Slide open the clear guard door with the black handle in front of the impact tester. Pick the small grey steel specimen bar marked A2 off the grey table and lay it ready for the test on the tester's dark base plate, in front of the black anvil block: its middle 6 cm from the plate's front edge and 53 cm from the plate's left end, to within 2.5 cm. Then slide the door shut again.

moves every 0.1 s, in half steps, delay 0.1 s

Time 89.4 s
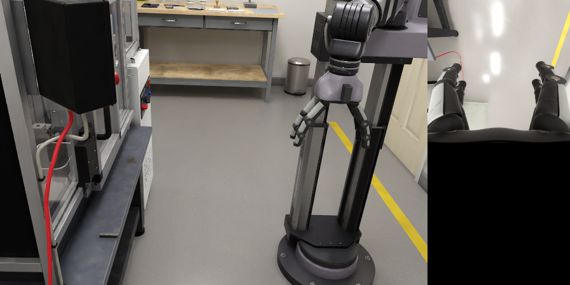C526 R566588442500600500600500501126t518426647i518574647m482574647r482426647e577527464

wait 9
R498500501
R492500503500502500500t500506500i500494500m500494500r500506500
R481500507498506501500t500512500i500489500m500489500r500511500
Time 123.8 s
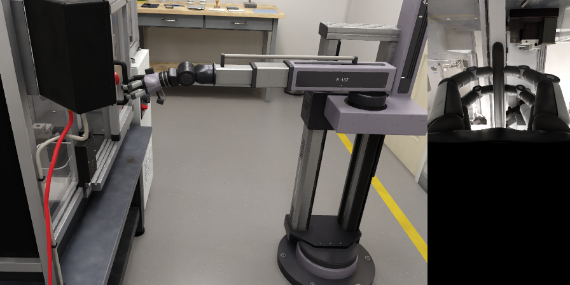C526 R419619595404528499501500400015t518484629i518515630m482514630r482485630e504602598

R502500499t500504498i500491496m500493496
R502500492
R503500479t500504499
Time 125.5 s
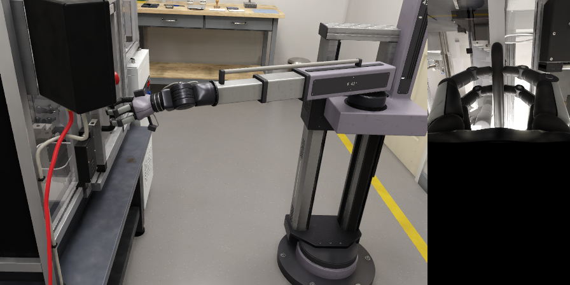C526 R420619536404527499501500400014t518484629i518514629m482513629r482485630e502602544

R503498444
R502498458
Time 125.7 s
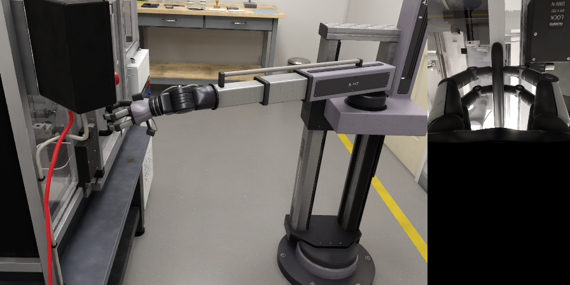C526 R420619526404527499501500400014t518484629i518514629m482513629r482485630e502602537

R501498476
R503498486
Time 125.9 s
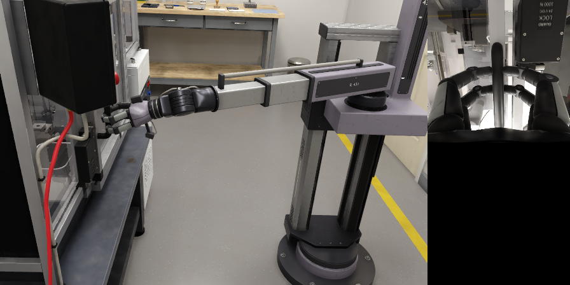C526 R420619522404527499501500400014t518484629i518514629m482513629r482485630e502602534

hold
hold
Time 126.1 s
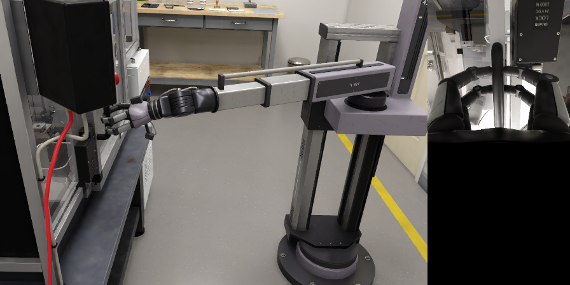C526 R420619521404527499501500400014t518484630i518514629m482513629r482485630e502602533

Rt500502499i500496498m500497498r500505497
R504498495t500501500i500499500m500499500r500501500
R505498497t500499500i500501500m500501500r500499500
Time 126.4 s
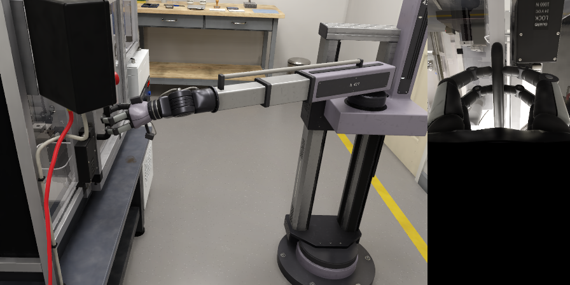C526 R420619521404527499501500400014t518484630i518514629m482513629r482485630e502602533

R508498497
R513502499501500497500t500499499m500501499r500500499
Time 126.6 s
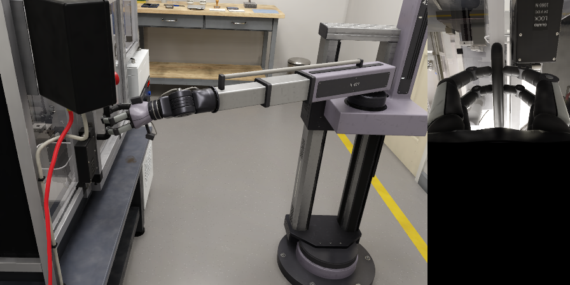C526 R421619521404527499501500400016t518483630i518514630m482514630r482483631e502602533

R519506500500500496500t500499500i500502500m500502500r500500499
R532516501499500491500t500493500i500509500m500509500r500494499
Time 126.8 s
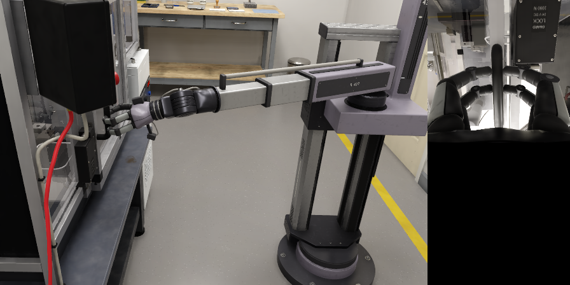C526 R422620521404529499501500400016t518482629i518514629m482515630r482482631e503602533

R546526502501500487500t500488501i500514501m500515501r500487499
R563538503502500480500t500485504i500518505m500518505r500482504
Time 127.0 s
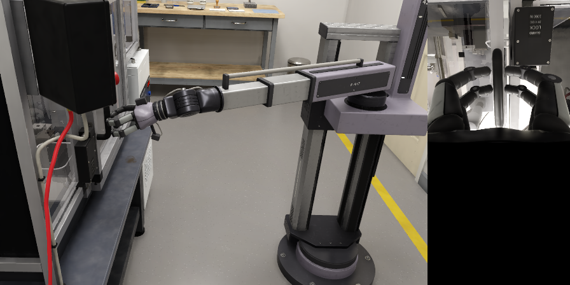C526 R426622521405532499501500400025t518479630i518519630m482519630r482480630e505602533

R572548502501500476500t500486510i500518512m500515510r500485510
R578558503500500469500t500487514i500514513m500515514r500490512
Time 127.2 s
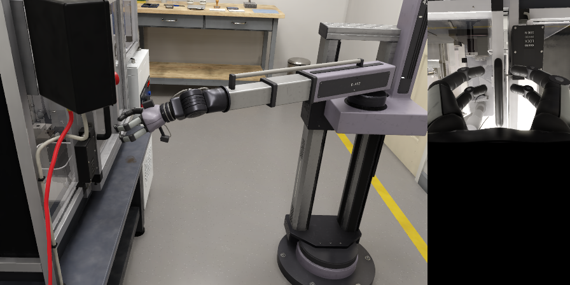C526 R433626521408539499501500400046t518469632i518530633m482531633r482468633e510602534

R579562502500500467500i500510510m500509510r500492510
R569556501500500469500m500505505r500495506
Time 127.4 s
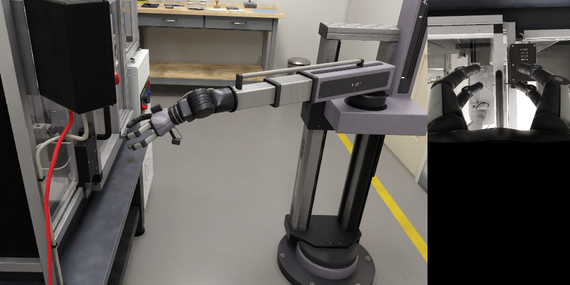C526 R441632522413549499501500400064t518460642i518540642m482540642r482461641e516602534

R558548499499500472500t500499502
R539534499499500479500t500500499
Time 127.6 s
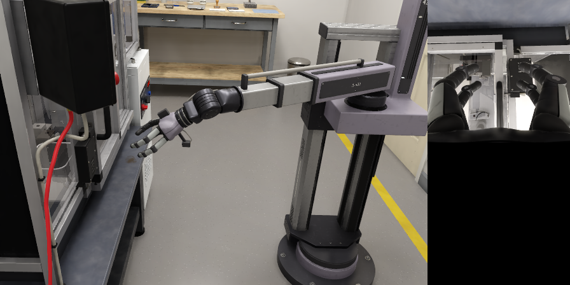C526 R448638522418558499501500400069t518458645i518543645m482543645r482457645e520602534

R523520500501500487500t500500499
R510510501502500492500t500499500
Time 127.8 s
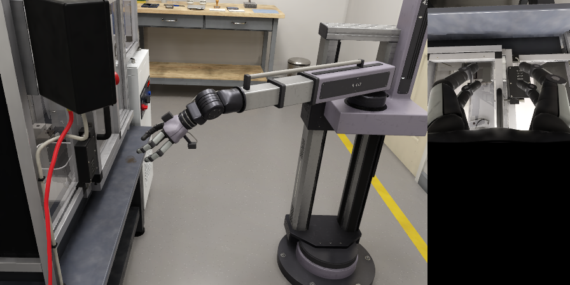C526 R452641522422563499501500400069t518458645i518543645m482543645r482457645e522602535

R503504501
hold
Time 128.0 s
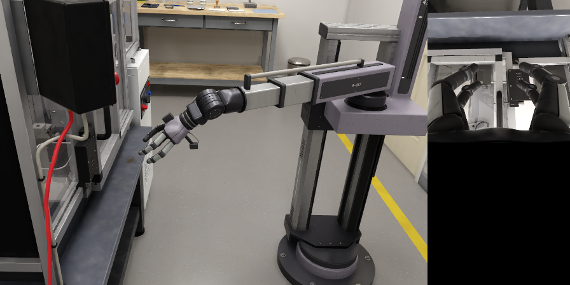C526 R453642521424564499501500400070t518458645i518543645m482543645r482457645e522602534

hold
hold
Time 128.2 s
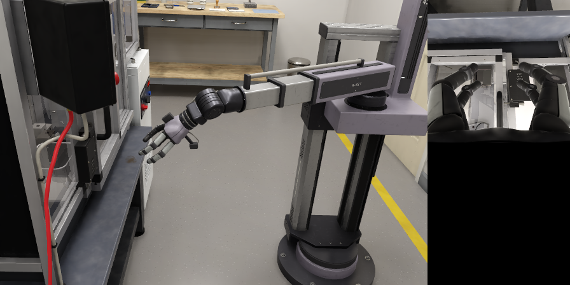C526 R453642522424565499501500400070t518457645i518543645m482543645r482457645e522602534

hold
hold
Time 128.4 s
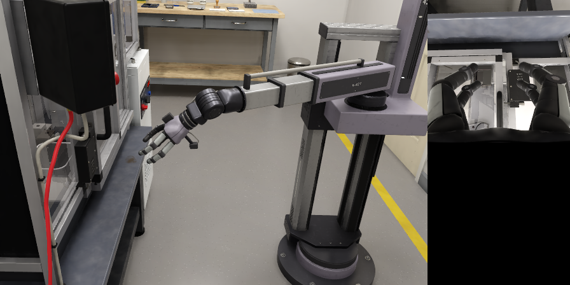C526 R453642522424565499501500400070t518457645i518543645m482543645r482457645e522602534

hold
hold
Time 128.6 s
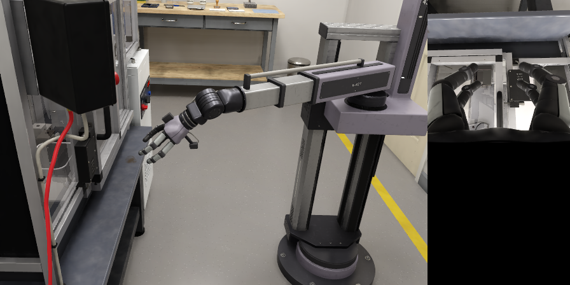C526 R453642522424565499501500400070t518457645i518543645m482543645r482457645e522602534

hold
hold
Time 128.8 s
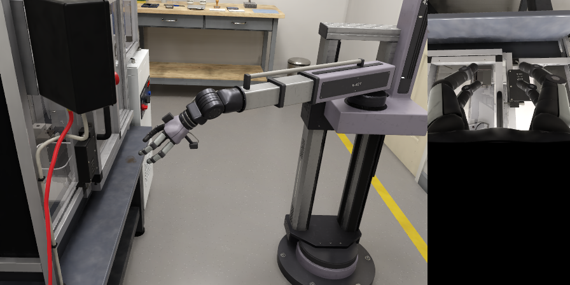C526 R453642522424565499501500400070t518457645i518543645m482543645r482457645e522602534

done
